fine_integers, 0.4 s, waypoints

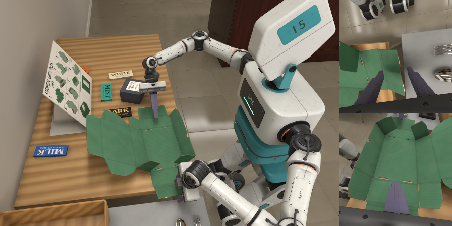R 491 -218 52, -3 64 -77, 100 5 1, 0. L 455 195 45, 11 -30 -95, -2 95 -31, 66. Base. Camera 622 712 1018, -15 -69 -71, -98 17 4
49093,-21808,5231,-17641,-18620,-6507,0,45537,19528,4546,-619,30010,-4708,6632,0,0,0

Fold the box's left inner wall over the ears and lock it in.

55821,-27909,5348,-19022,-20219,-4452,6132,45508,19790,3716,-628,29828,-5119,6664,5,5,2
